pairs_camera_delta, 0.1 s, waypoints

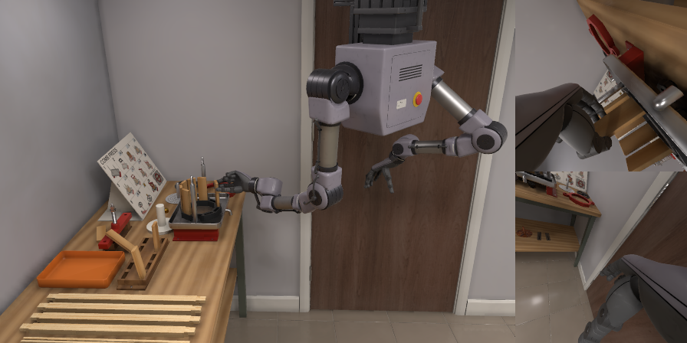R 509 68 1806, -2 98 21, -67 -17 73, 96, tips 15 -12 123, 26 105 124, 5 106 125, -16 106 122, -40 102 103. L -158 65 1714, -97 12 -21, 24 34 -91, 30, tips 12 -23 124, 22 -68 125, 5 -68 125, -12 -42 56, -28 -40 52. Base. Camera 815, -3 -93 -36

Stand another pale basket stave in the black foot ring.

R: position x=+0 y=+0 z=+0 rotation rx=+0.4 ry=-0.2 rz=+0.0 thumb thumb_x=+0 thumb_y=+0 thumb_z=+0 ring ring_x=+0 ring_y=+0 ring_z=+0 | L: position x=+1 y=-2 z=-1 rotation rx=-0.1 ry=-0.4 rz=-0.3 grip=-15 thumb thumb_x=+7 thumb_y=-31 thumb_z=-10 index index_x=-1 index_y=+17 index_z=-5 middle middle_x=+0 middle_y=+15 middle_z=-6 ring ring_x=+0 ring_y=-1 ring_z=+0 little little_x=+0 little_y=-1 little_z=-1 | base forward=+0 left=+0 turn_left=+0.0
